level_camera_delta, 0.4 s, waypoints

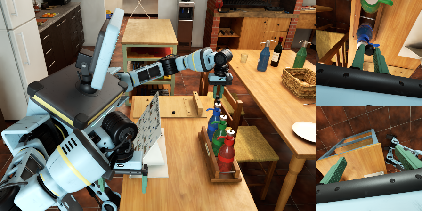R -91 582 522, 0 100 -1, -100 0 3, 110. L 319 620 1169, 0 100 0, -100 0 -2, 21. Base. Camera 941, 1 50 86, 100 -2 0

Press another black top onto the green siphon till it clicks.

R500500500 L520507410500500500480 B500500500
